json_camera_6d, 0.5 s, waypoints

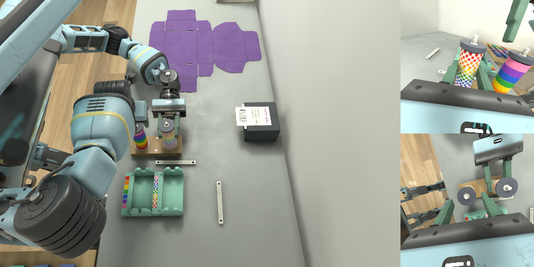R -197 -30 859, 0 27 96, 100 -2 0, 64. L -102 1 932, 2 88 -47, -100 3 0, 41. Base. Camera 882, -1 -52 -85
{"right": {"position": [-0.197, -0.030, 0.859], "rotation": [-0.022, -0.963, 0.269, 1.000, -0.021, 0.005], "gripper": 0.064}, "left": {"position": [-0.102, 0.001, 0.932], "rotation": [-0.016, -0.466, -0.885, -1.000, 0.026, 0.004], "gripper": 0.041}, "base": [0.000, 0.000, 0.000]}

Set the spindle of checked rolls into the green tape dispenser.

{"right": {"position": [-0.127, 0.016, 0.818], "rotation": [-0.023, -0.983, 0.180, 1.000, -0.023, 0.001], "gripper": 0.064}, "left": {"position": [-0.102, -0.011, 0.904], "rotation": [-0.016, -0.467, -0.884, -1.000, 0.027, 0.004], "gripper": 0.030}, "base": [0.000, 0.000, 0.000]}
